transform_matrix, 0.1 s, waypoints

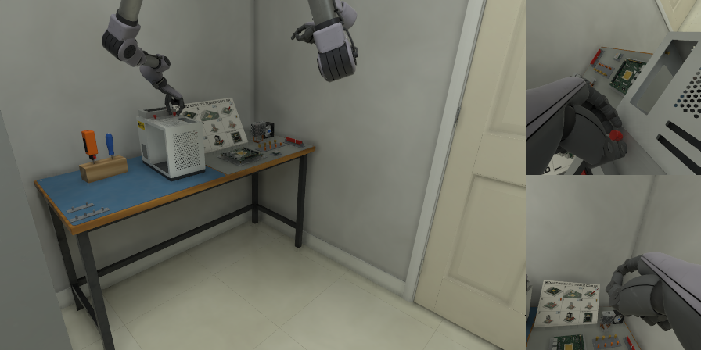R 418 -140 1331, 13 60 -79, 75 46 47, 0, tips 33 78 95, 26 110 121, 5 40 64, -11 38 58, -27 36 55. L 417 469 1023, 7 16 -98, -69 72 7, 19, tips 15 -30 125, 22 -64 125, 5 -63 125, -11 -40 66, -27 -37 59. Base. Camera -925 -478 1353, 87 31 -38, 34 -94 1
right matrix: -0.645 0.754 0.127 0.418 0.656 0.461 0.598 -0.140 0.392 0.469 -0.791 1.331; gripper: 0.000; thumb: 0.033 0.078 0.095; index: 0.026 0.110 0.121; middle: 0.005 0.040 0.064; ring: -0.011 0.038 0.058; little: -0.027 0.036 0.055
left matrix: -0.718 -0.693 0.069 0.417 -0.678 0.718 0.159 0.469 -0.160 0.068 -0.985 1.023; gripper: 0.019; thumb: 0.015 -0.030 0.125; index: 0.022 -0.064 0.125; middle: 0.005 -0.063 0.125; ring: -0.011 -0.040 0.066; little: -0.027 -0.037 0.059
base: 0.000 0.000 0.000

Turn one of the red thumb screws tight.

right matrix: -0.635 0.762 0.126 0.418 0.663 0.454 0.596 -0.141 0.398 0.462 -0.793 1.331; little: -0.027 0.035 0.055
left matrix: -0.190 -0.978 0.080 0.418 -0.967 0.201 0.156 0.468 -0.168 -0.047 -0.985 1.023; thumb: 0.015 -0.029 0.125; middle: 0.005 -0.063 0.124; little: -0.027 -0.037 0.058
